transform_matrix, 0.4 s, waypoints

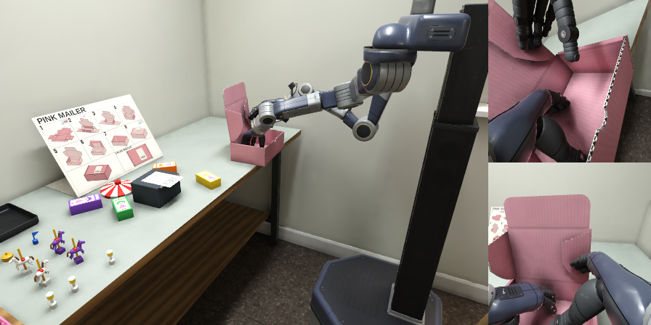R 596 -86 916, 24 64 -73, 97 -11 22, 96, tips 15 -12 123, 21 106 124, 4 107 125, -13 106 122, -28 105 102. L 575 -2 796, 2 -1 -100, -81 58 -2, 92, tips 15 7 124, 21 -100 125, 4 -100 125, -13 -101 121, -28 -101 104. Base. Camera -23 1152 1324, 45 -79 -41, -87 -49 -2
right matrix: -0.061 0.969 0.241 0.596 0.761 -0.111 0.639 -0.086 0.646 0.222 -0.730 0.916; gripper: 0.096; thumb: 0.015 -0.012 0.123; index: 0.021 0.106 0.124; middle: 0.004 0.107 0.125; ring: -0.013 0.106 0.122; little: -0.028 0.105 0.102
left matrix: -0.580 -0.814 0.024 0.575 -0.814 0.580 -0.007 -0.002 -0.008 -0.024 -1.000 0.796; gripper: 0.092; thumb: 0.015 0.007 0.124; index: 0.021 -0.100 0.125; middle: 0.004 -0.100 0.125; ring: -0.013 -0.101 0.121; little: -0.028 -0.101 0.104
base: 0.000 0.000 0.000

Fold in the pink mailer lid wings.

right matrix: -0.052 0.977 0.205 0.576 0.764 -0.093 0.639 -0.103 0.643 0.190 -0.742 0.922; index: 0.021 0.108 0.123
left matrix: -0.583 -0.812 0.001 0.573 -0.812 0.583 0.001 -0.001 -0.001 -0.001 -1.000 0.781; gripper: 0.093; thumb: 0.016 0.004 0.125; index: 0.021 -0.101 0.126; middle: 0.003 -0.108 0.126; little: -0.028 -0.100 0.104
